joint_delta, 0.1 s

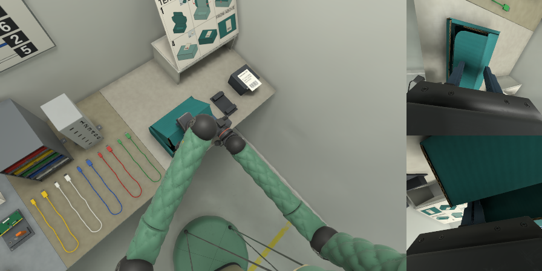R joints -5 13 -16 99 -9 -7 25, 740 -161 103, 96 25 -12, -24 97 9, 3. L joints 19 10 -44 107 -2 -102 -30, 680 -18 172, 41 13 -90, 86 28 43, 45. Torso joints 945. Base. Camera 411 127 956, 25 -25 -93, -40 -91 14

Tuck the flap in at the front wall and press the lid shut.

R499497502501497502498502 L501501501496501505499500 B500500500
